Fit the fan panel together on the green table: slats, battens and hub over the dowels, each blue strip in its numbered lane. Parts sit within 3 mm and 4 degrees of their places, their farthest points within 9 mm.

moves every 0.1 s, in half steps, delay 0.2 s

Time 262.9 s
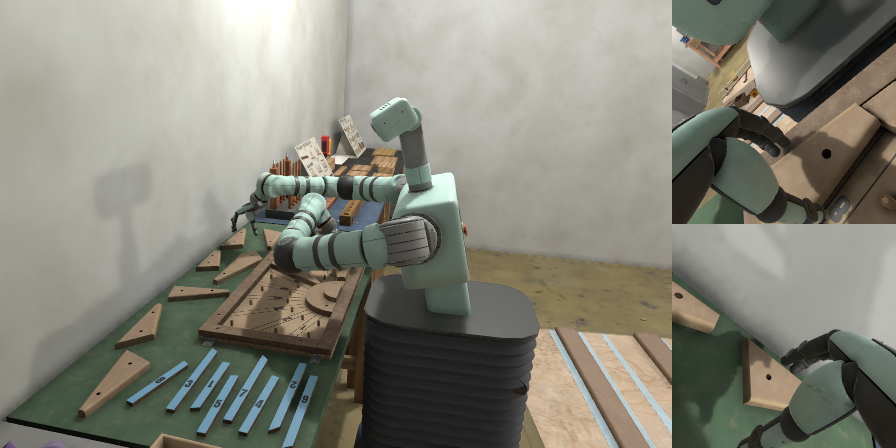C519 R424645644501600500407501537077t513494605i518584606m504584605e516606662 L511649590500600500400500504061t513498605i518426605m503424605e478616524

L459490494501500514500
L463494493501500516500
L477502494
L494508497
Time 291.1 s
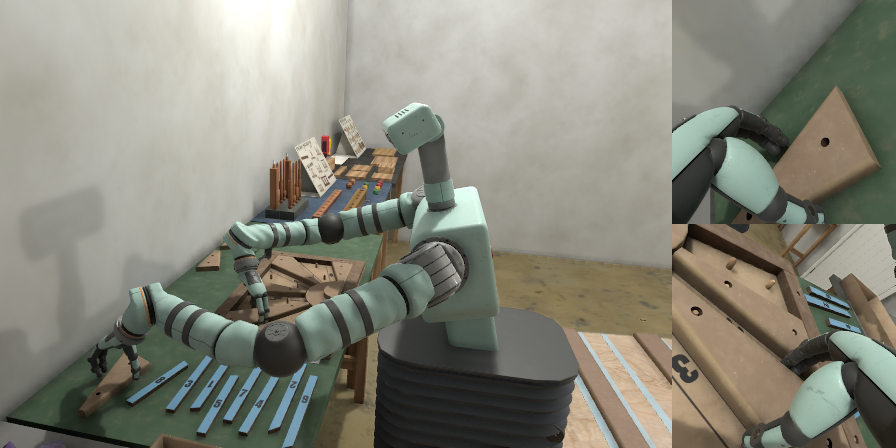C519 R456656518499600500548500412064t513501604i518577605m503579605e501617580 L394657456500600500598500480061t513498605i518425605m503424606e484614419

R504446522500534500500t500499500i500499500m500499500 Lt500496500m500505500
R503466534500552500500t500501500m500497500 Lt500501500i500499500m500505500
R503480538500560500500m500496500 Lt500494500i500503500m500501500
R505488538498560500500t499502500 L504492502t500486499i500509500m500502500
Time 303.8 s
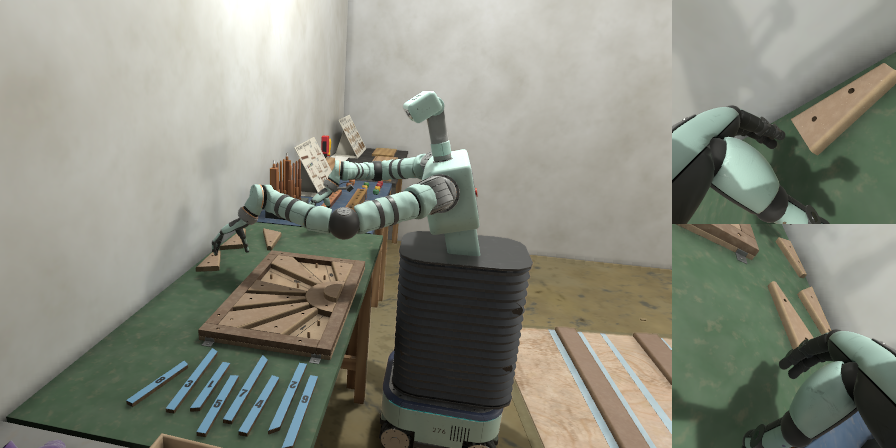C519 R488644691500600501412500453064t512501604i518578605m503578605e550612763 L422644596500600499597500522081t513509604i517413605m503413605e511607566

L504498500
B501500500
B509499501
B521497503
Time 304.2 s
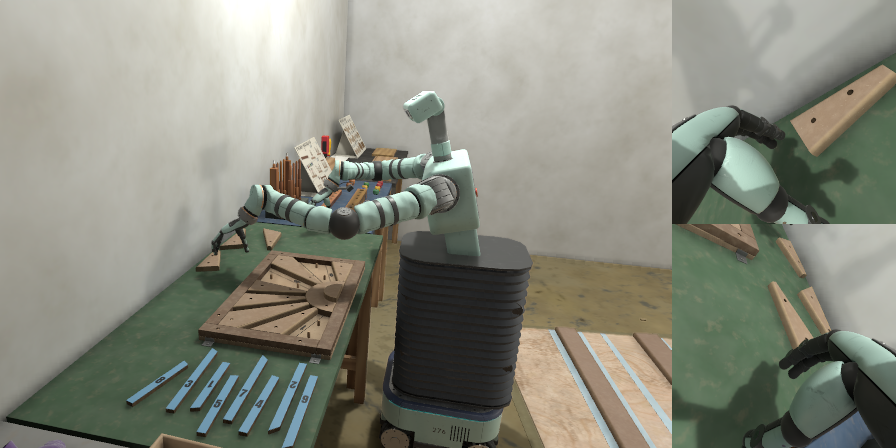C519 R488644691500600501412500453064t512501604i518578605m503578605e550612763 L422644596500600500598500522081t513509604i517413605m503413605e511608566

B530495505
B531495504
B523497503
hold
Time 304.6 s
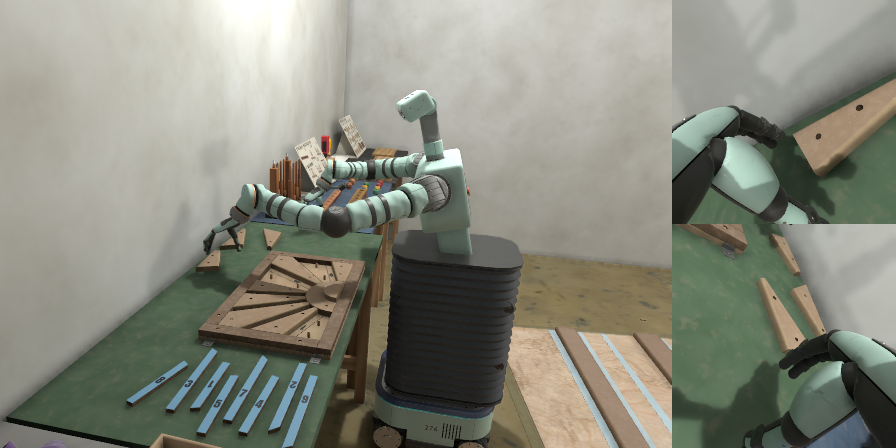C519 R479645693500600501412500452064t512501604i518578605m503578605e541612765 L413645598500600500597500523081t513509604i517413605m503413605e504608569

hold
hold
hold
hold
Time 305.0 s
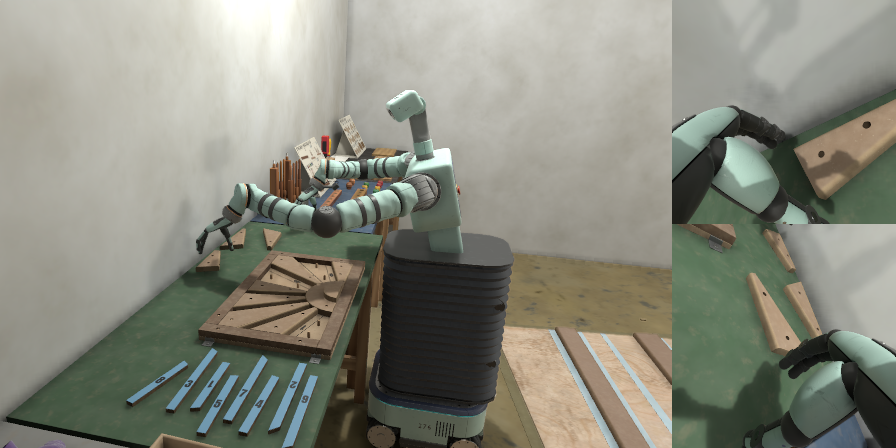C519 R476644694499600501412500452064t512501604i518578605m503578605e535611767 L411644598499600500597501524081t513509604i517413605m503413605e500608569

hold
hold
hold
hold
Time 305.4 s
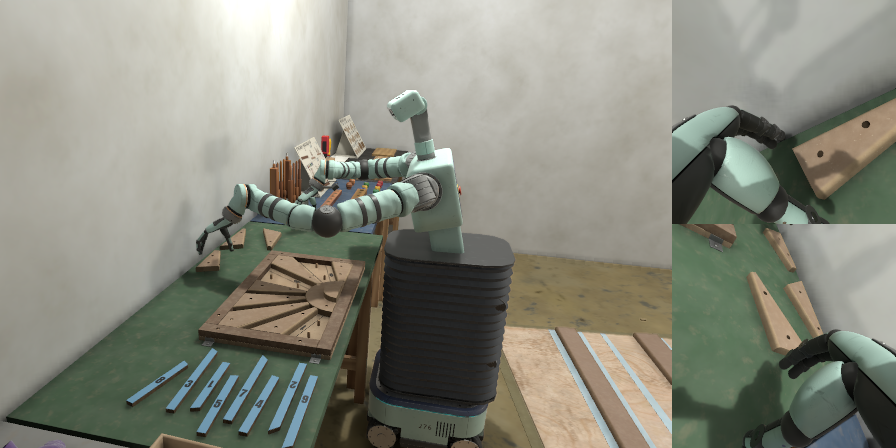C519 R474645694500600501412500452064t512501604i518578605m503578605e535612767 L410645599500600500597500524081t513509604i517413605m503413605e500608570

hold
L496498520500512500500
L490498541500526500500
L488502545500528500500
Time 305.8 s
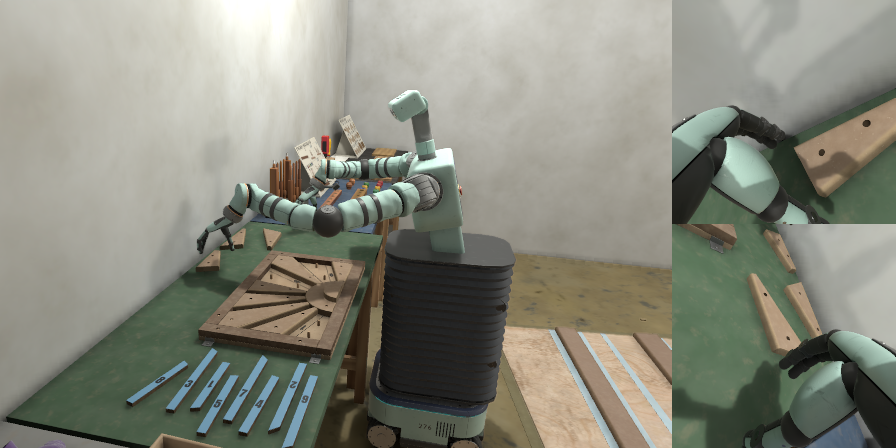C519 R475644694499600501412500452064t512501604i518578605m503578605e535612767 L410644599500600500597500522081t513509604i517413605m503413605e500608569

L491506537500524500500
L498502520500514500500
L501498506
hold
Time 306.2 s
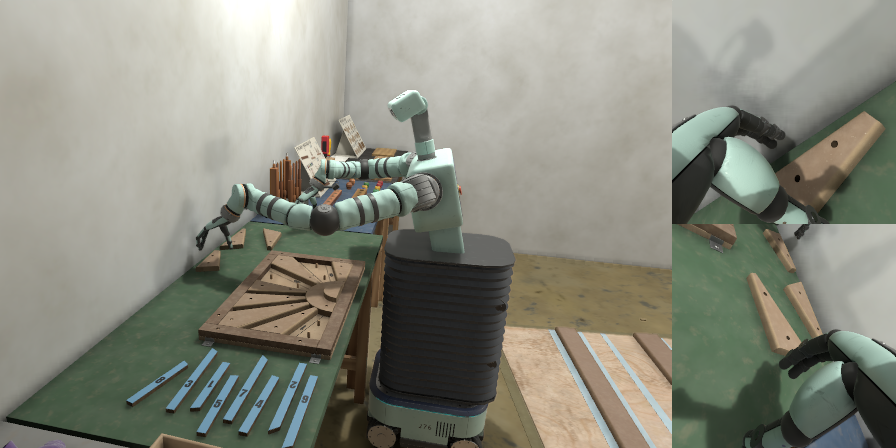C519 R475644694500600501412500452064t512501604i518578605m503578605e535612767 L407646608500600499600500503081t513509604i517413605m503413605e498608575

hold
L500520502t500499501i500501500m500501500
L496542502
L496544500
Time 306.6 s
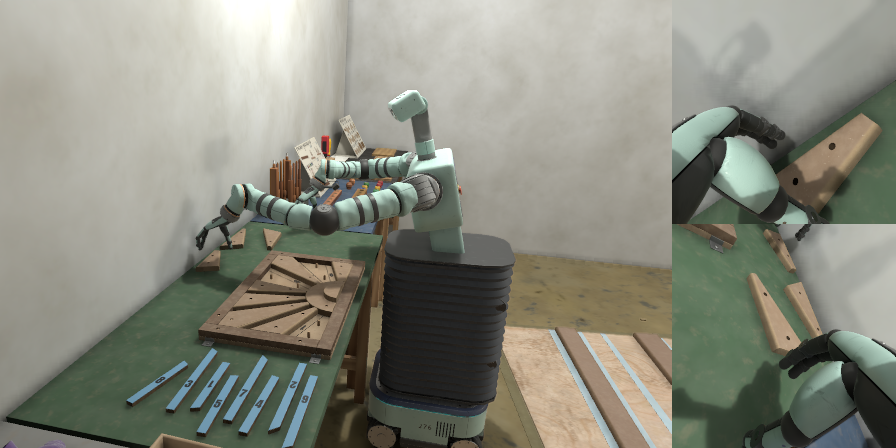C519 R475644694500600501412500452064t512501604i518578605m503578605e535612767 L407648608500600500600500503081t512509604i517414605m503413605e497609576

L500534500502500502500t500495501i500503500m500503500
L504524500t500490500i500509500m500508500
L504516502500500500500t500489500i500513500m500512500
Lt500491500i500512500m500504500
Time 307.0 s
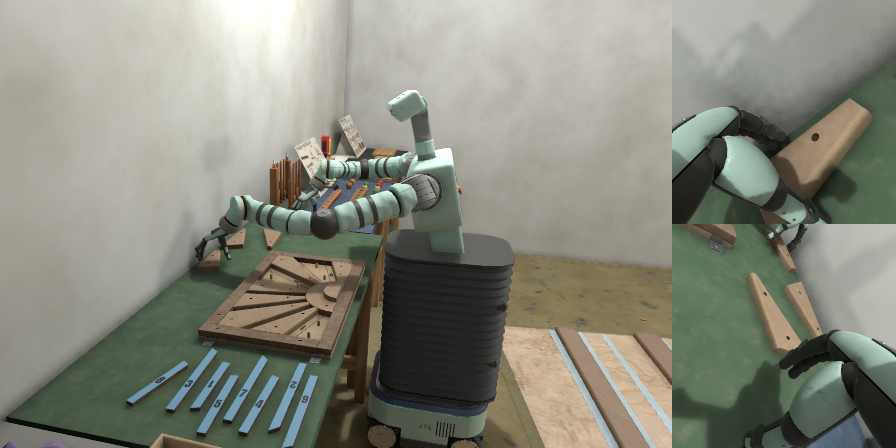C519 R475644694500600501412500452064t512501604i518578605m503578605e535612767 L406656608500600500600500503078t512506604i517417605m503415605e497612577

Li500505500m500496500
L504496500t500497498i500505500
Lt500499500i500501500m500501500
Lt500498500i500505500m500507500
